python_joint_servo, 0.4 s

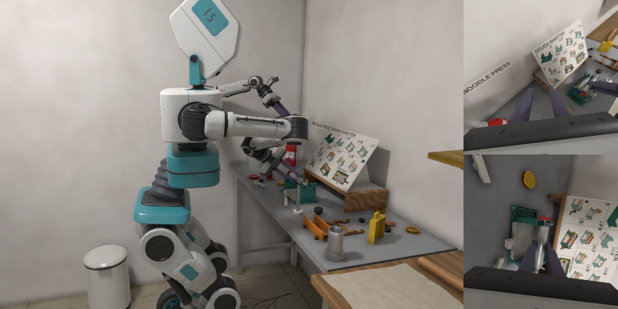R joints 85 3 -112 112 -152 91 25, 474 51 87, 78 7 -62, 61 6 79, 23. L joints 105 80 -89 111 -81 59 0, 533 313 293, 60 -37 -71, -52 -85 0, 40. Torso joints 257. Base. Camera 0 -1262 536, 15 96 -24, 99 -15 -1
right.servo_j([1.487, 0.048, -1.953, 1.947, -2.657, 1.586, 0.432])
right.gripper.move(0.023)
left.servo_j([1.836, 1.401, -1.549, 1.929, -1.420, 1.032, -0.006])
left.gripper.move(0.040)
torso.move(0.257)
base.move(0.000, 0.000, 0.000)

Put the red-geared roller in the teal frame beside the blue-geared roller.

right.servo_j([1.491, 0.034, -1.991, 1.931, -2.662, 1.565, 0.464])
right.gripper.move(0.001)
left.servo_j([1.837, 1.401, -1.549, 1.929, -1.420, 1.033, -0.006])
